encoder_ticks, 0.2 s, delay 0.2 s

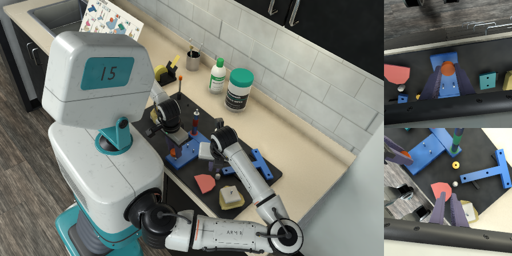R joints 90 47 -71 130 -90 91 37, 383 -116 138, 22 21 -95, 71 -71 1, 14. L joints 95 27 -89 126 -94 92 -78, 352 67 69, 17 2 -99, -6 100 1, 34. Torso joints 375. Base. Camera -187 -547 1073, 49 49 -73, 76 -64 9
3068,2586,1242,3522,1030,3079,2470,14,3127,2350,1030,3477,973,3099,1162,34,375,0,0,2048

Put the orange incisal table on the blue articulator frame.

3067,2587,1242,3522,1030,3078,2470,14,3108,2333,1014,3472,942,3084,1176,29,375,0,0,2048
